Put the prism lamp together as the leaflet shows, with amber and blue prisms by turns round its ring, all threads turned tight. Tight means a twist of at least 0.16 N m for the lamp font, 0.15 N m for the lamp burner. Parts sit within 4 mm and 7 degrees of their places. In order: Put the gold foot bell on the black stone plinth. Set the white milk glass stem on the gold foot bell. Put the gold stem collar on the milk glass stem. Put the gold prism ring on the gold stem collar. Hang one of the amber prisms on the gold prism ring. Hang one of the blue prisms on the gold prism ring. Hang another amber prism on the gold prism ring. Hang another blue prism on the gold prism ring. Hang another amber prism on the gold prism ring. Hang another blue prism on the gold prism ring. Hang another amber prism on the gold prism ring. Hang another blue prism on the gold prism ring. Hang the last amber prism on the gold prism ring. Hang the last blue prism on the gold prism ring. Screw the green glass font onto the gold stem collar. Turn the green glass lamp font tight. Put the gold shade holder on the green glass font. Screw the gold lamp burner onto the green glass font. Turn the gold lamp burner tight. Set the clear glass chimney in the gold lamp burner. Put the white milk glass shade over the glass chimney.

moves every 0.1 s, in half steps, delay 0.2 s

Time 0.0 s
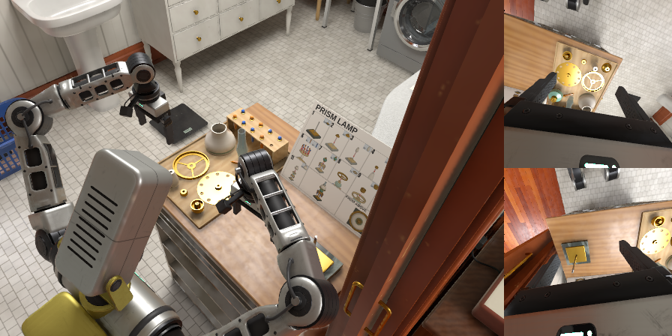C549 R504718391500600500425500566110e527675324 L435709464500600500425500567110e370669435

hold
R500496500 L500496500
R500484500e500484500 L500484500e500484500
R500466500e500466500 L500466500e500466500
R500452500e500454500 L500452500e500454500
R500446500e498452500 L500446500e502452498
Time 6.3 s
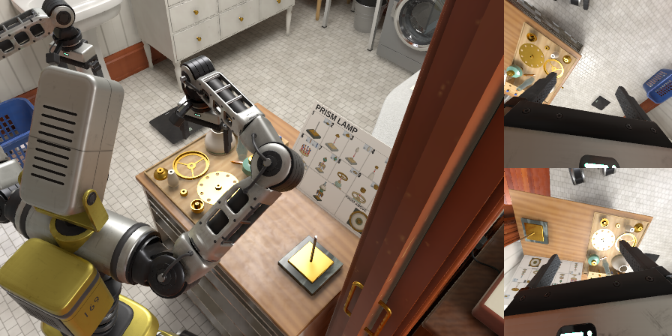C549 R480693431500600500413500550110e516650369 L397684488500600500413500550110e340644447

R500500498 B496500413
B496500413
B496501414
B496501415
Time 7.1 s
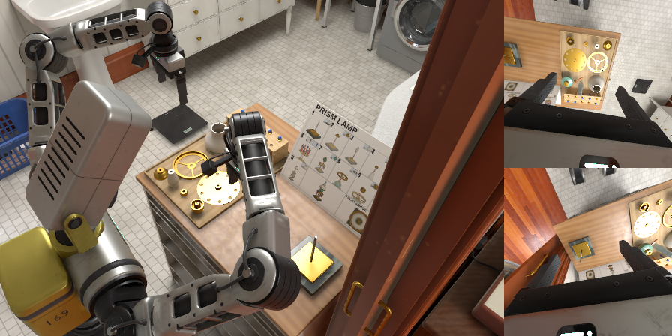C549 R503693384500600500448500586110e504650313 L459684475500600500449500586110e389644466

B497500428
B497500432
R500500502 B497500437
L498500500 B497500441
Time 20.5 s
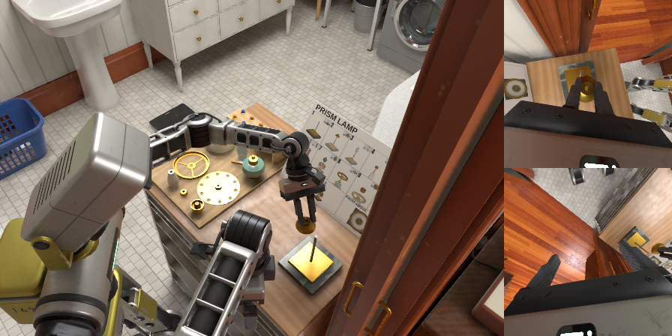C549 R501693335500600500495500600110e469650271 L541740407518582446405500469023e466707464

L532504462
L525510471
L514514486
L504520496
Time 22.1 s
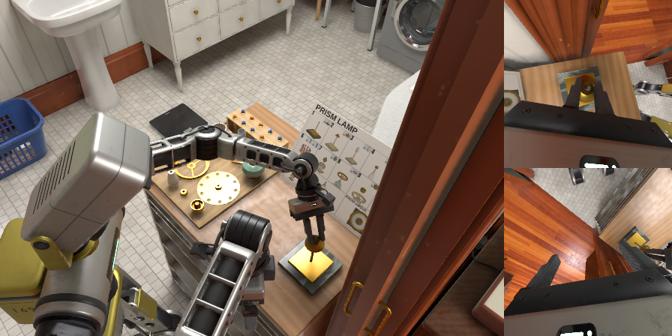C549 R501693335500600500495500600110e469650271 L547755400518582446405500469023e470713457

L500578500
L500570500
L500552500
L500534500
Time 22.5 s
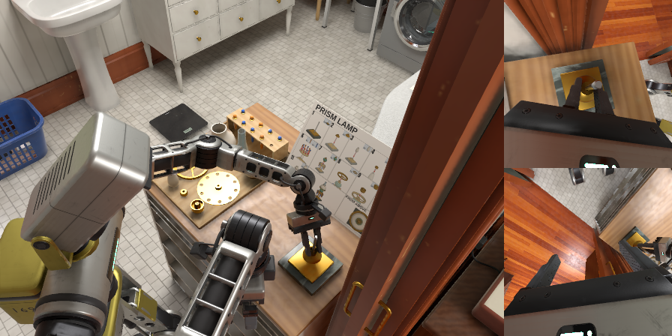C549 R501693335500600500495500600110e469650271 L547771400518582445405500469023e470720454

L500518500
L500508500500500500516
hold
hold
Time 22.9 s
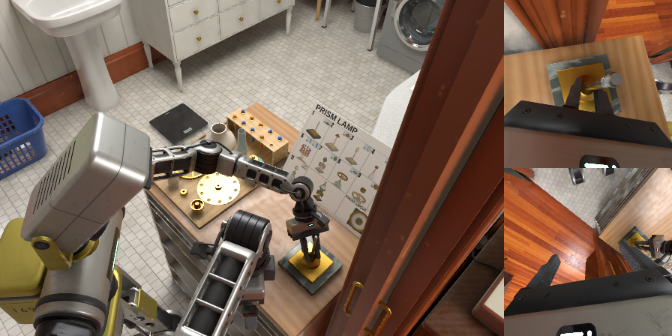C549 R501693335500600500495500600110e469650271 L547776400518582446405500469039e470722453

hold
L500496500
L500484500
L500464500
L500430500
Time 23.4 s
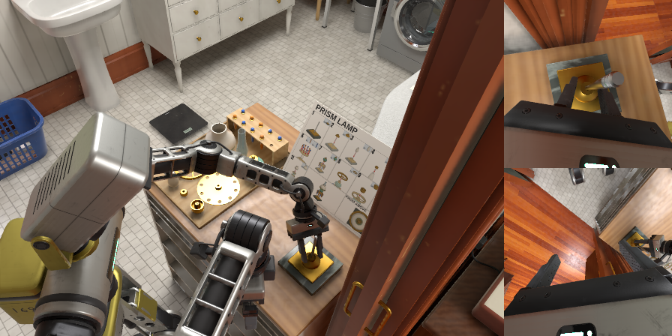C549 R501693335500600500495500600110e469650271 L547776400518582446405500469039e470722453

L500400500
L500382500
L495382505
L465412526504500502500
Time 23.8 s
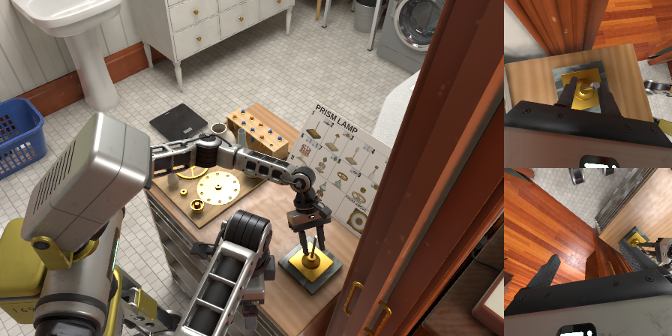C549 R501693335500600500495500600110e469650271 L547759400518582446405500469039e470714457

L429452551511500505500
L405490568515500506500
L394512573515500506509
L390526575515500506500
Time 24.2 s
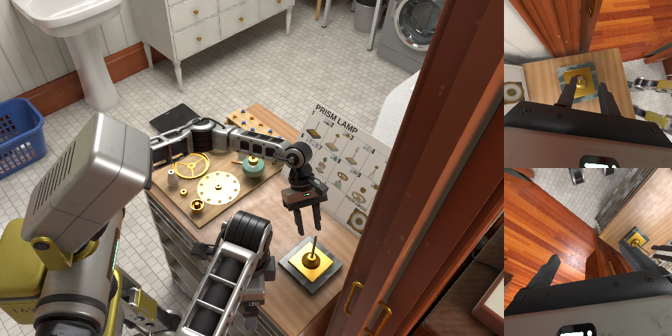C549 R501693335500600500495500600110e469650271 L535743409517586451405500468039e462708468

L390528575515502506500
L390530575515502506500
L390530575515502506500
L392530575515500508500
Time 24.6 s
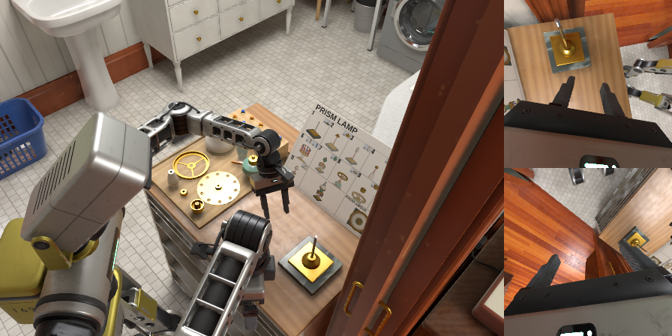C549 R501693335500600500495500600110e469650271 L512749425514591461405501468048e442705481

L392530577515500508500
L390532577517500508500
L390530575517502506500
L392528575515502506500
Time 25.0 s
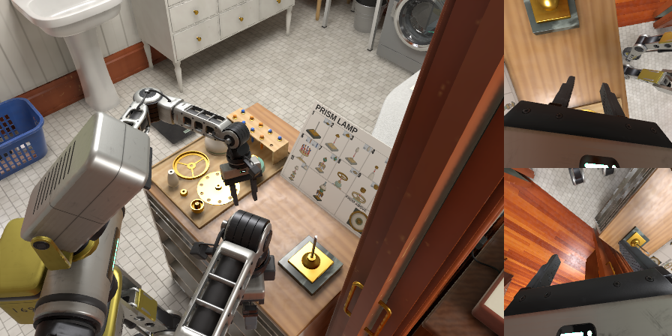C549 R501693335500600500495500600110e469650271 L492754439510595470405500468048e419698488

L392528575515500506500e398450488
L392528575515500506500e401454480
L392528575517500506500
L392526575517500506500
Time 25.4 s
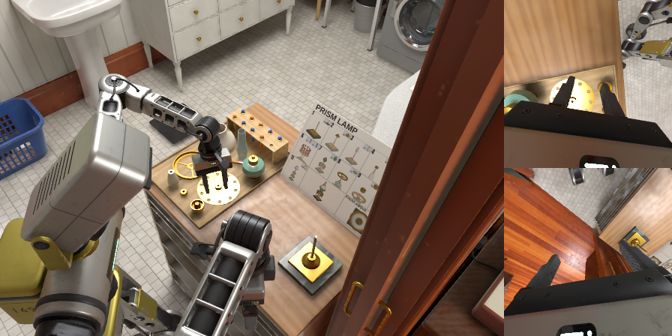C549 R501693335500600500495500600110e469650272 L467761458506598483405500469048e396687486

L394524575515500506500
L400520570515500506500
L407518565515500506500e445468462
L431512548511500505500
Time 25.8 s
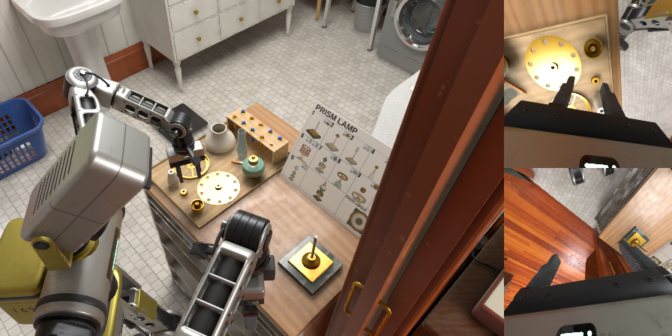C549 R501693335500600500495500600110e469650271 L444766474502600494405500469048e380676478

L457506531506500503500
L480502515
hold
L500500500
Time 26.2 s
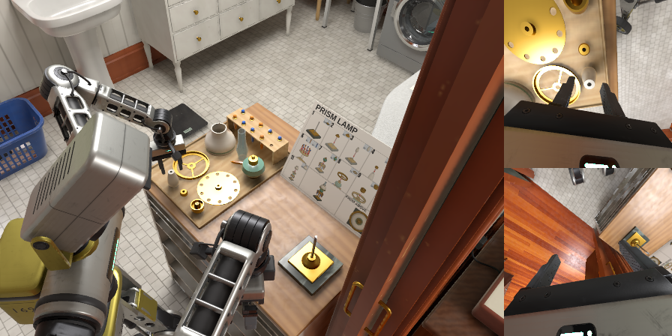C549 R501693335500600500495500600110e469650271 L434768481500600500405500469048e374673474

hold
hold
L500512500
L500526500
L500536500
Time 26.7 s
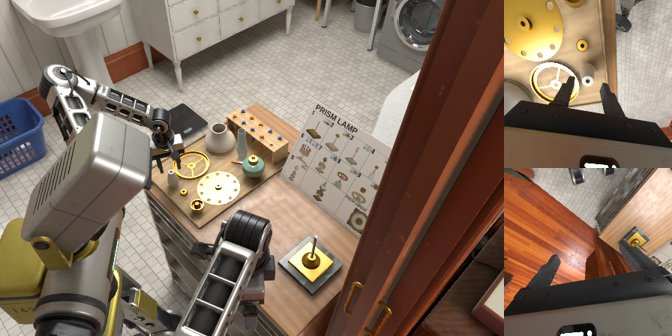C549 R501693335500600500495500600110e469650271 L434768481500600500405500469048e375673474

L500536502
L500524500
L500510500500500500475
L500502500
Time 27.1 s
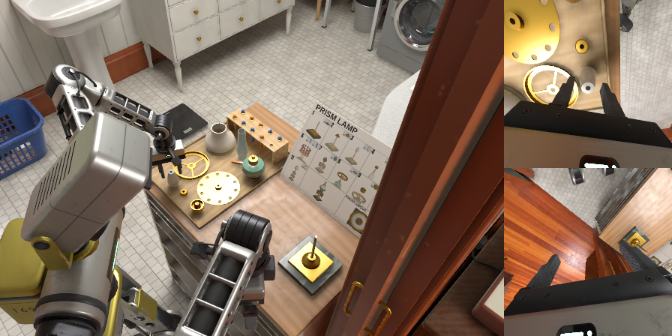C549 R501693335500600500495500600110e469650271 L434775481500600500405499469045e378675477

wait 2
L500498500
L502486498
L509470493500500500490
L537456473
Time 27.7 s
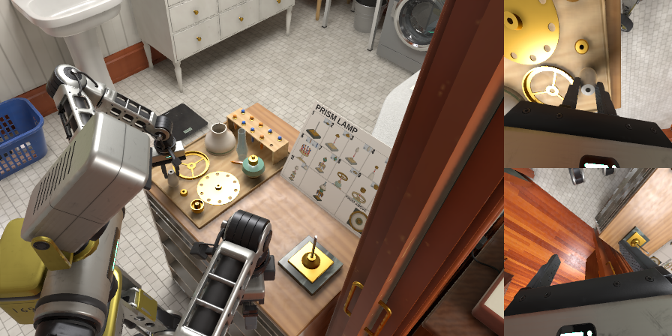C549 R501693335500600500495500600110e469650272 L434775481499600500405499469029e378675476

L569450454e522518518
L589452439e544534533
L599456434e565544541
L603458431e588552542
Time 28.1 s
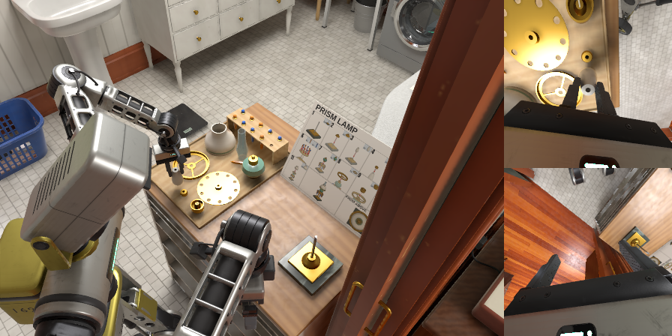C549 R501693335500600500495500600110e469650272 L444766474499600500405499469029e382678479

L604462429
L604462429
L605464431
L604464429e634562506
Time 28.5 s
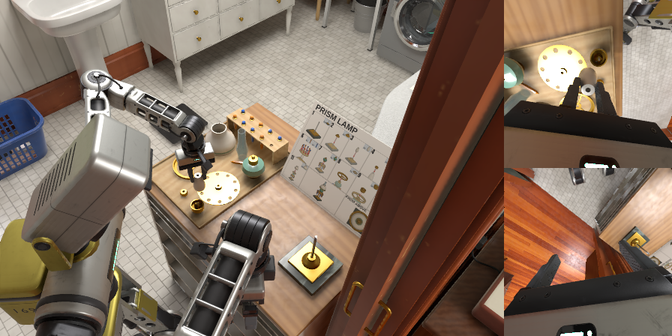C549 R501693335500600500495500600110e469651272 L468756457499600500405499469029e404690487

L604466429
L606466429502500498500
L604468427
L604468427
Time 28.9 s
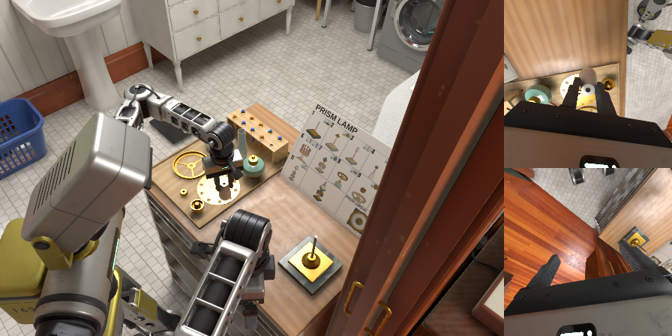C549 R501693335500600500495500600110e469650272 L487750444499600500405499468029e433702485

L604468427
L604468429e607486433
L604468429e598474426
L606470429e591458419
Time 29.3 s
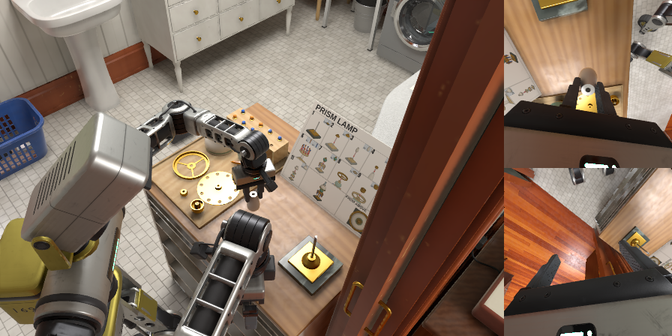C549 R501693335500600500495500600110e469650272 L509743429499600500405499468029e458704472

L604472427e580458412
L601470434
L591474439
L567482456
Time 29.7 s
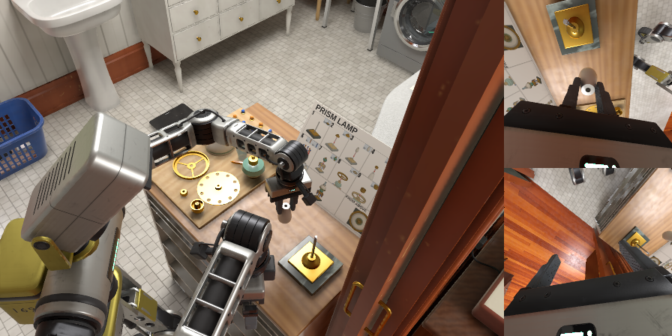C549 R501693335500600500495500600110e469650272 L534736412499600500405499468029e476696452

L543490473
L521494489
L508498497
hold
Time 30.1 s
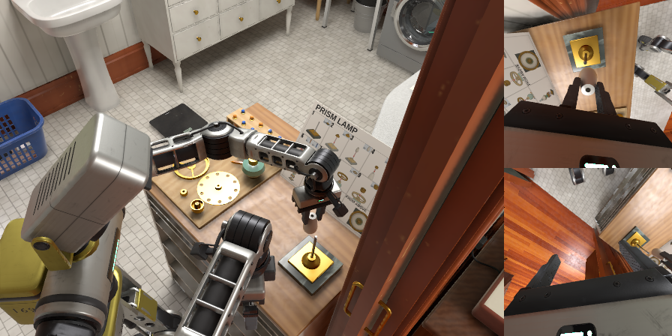C549 R501693335500600500495500600110e469650272 L544733405500600500405500468029e482693439

hold
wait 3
L505500493
L511502487
L512508484
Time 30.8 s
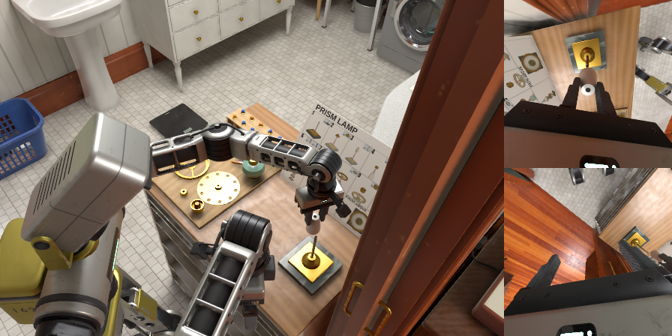C549 R501693335500600500495500600110e469650272 L544733405500600500405500468029e483693439

L511516487
L505522493
L502526498
L500524500
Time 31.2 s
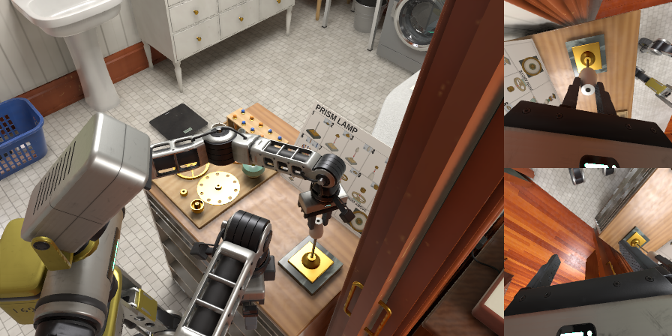C549 R501693335500600500495500600110e469650271 L546736402500600500405500469029e484694435

L500518500
L500508500
hold
hold
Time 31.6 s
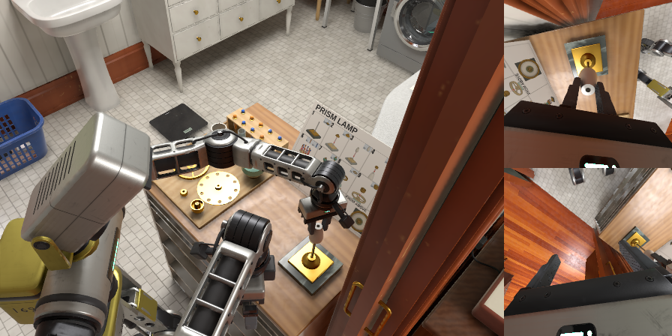C549 R501693335500600500495500600110e469650271 L546740402500600500405500468029e484696436

L500510500
L500526500
L498552500
L500570500
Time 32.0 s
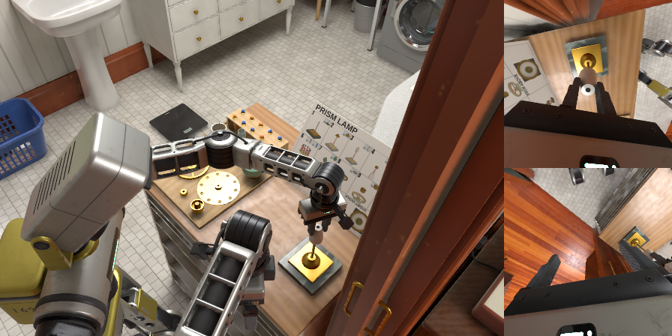C549 R501693335500600500495500600110e469650271 L547744402500600500405500468029e484697436

L500578500
L500574500
L498556500
L500534500
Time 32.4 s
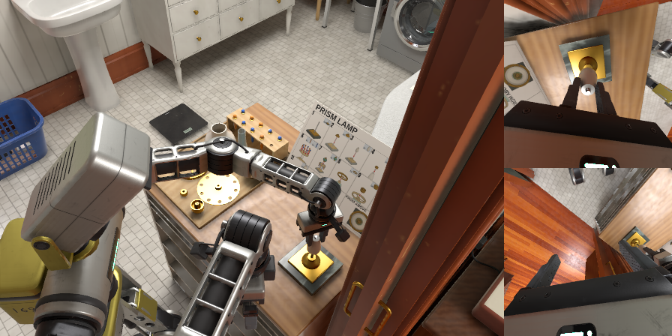C549 R501693335500600500495500600110e469650271 L546760402500600500405500468029e483705436

L500516500
L500508500500500500516
hold
hold
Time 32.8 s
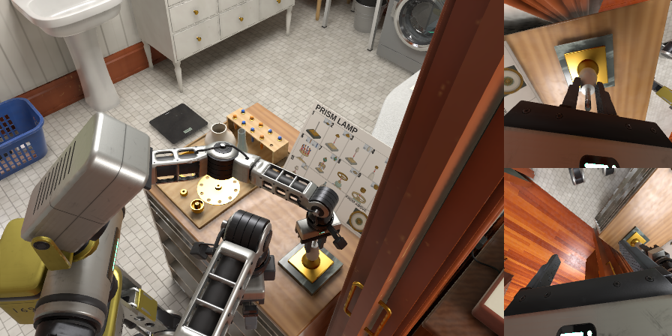C549 R501693335500600500495500600110e469650271 L546763402500600500405500469044e483707436

hold
L500498500
L500484500
L498462500
L491430505498502500500
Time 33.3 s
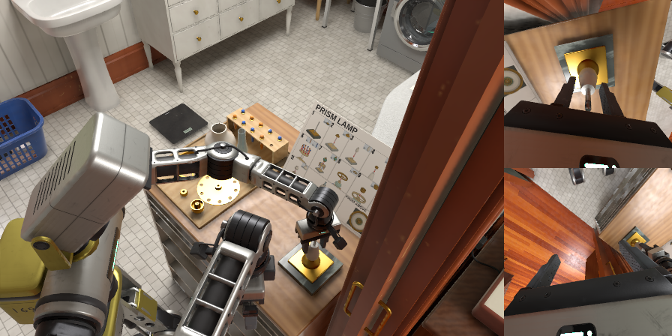C549 R501693335500600500495500600110e469650271 L546761402500600500405500469045e483706436

L478408515498504500500
L446418537496510500500
L416446554492514501500
L397480569490518501500
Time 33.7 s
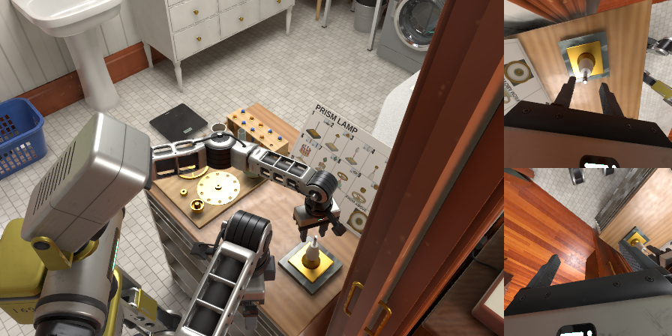C549 R501693335500600500495500600110e469650271 L539745407500600498404500473045e480700444

L390504571490518501500
L387520570490518501500
L389530568490520501500
L391538569490520503500
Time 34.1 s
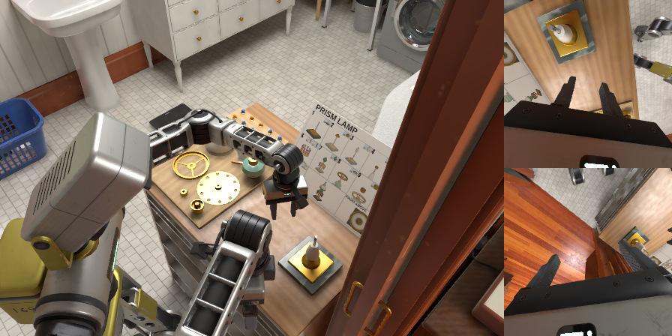C549 R501693335500600500495500600110e469650271 L519745420500600492401499485045e462702468

L393542569490518503500
L395546567490518501500
L395548565490518501500
L395550565490518501500
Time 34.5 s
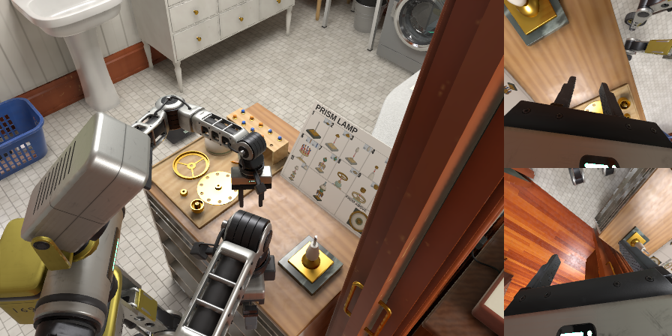C549 R501693335500600500495500600110e469650271 L494754436498599484400498500045e438703483

L397550567490518501500
L397552565490518501500
L397552565490518501500
L399554564492518501500
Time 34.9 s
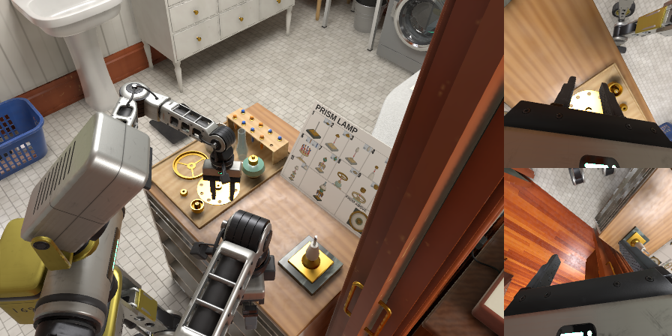C549 R501693335500600500495500600110e469650271 L475764449496598478401498512045e412695488

L401554564492518501500e426460487
L405550562492516501500
L414544557492516501500
L433534542494512501500
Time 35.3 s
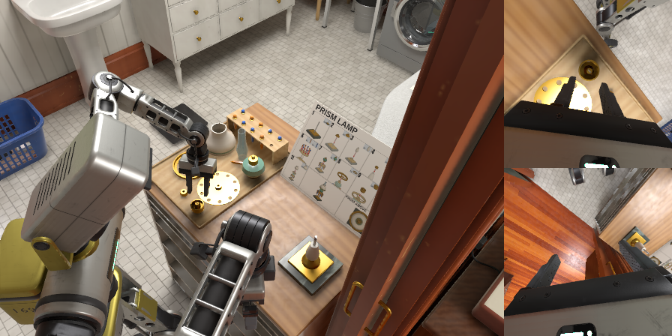C549 R501693335500600500495500600110e469651272 L451776464492596472403499525045e396686486

L457522527498508500500
L482510514
L495502505
hold
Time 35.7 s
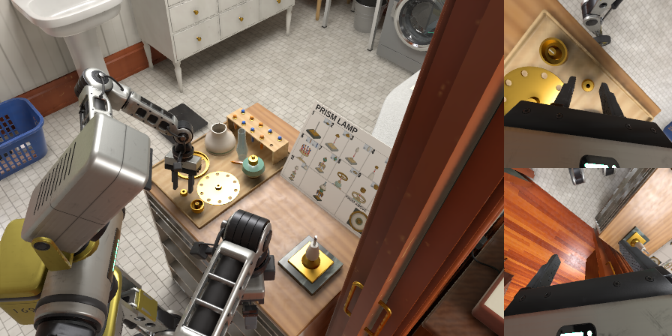C549 R501693335500600500495500600110e469650272 L444780469491595471405500530045e392683484

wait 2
L500510500
L500520500
L500526502
L502528502
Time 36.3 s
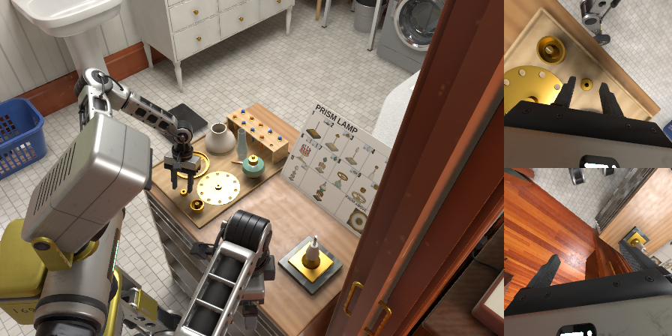C549 R501693335500600500495500600110e469650272 L443782469490595471405500530045e393684485

L502520500
L500510500500500500474
hold
hold
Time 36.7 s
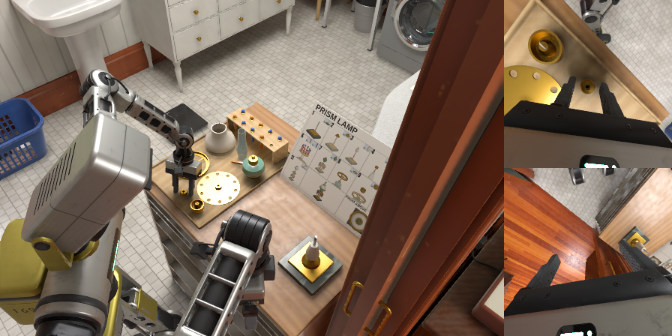C549 R501693335500600500495500600110e469650272 L444786469490595471405500530040e396685485

hold
L500498500
L502484498500500500490
L509466493
L537450475500498500500
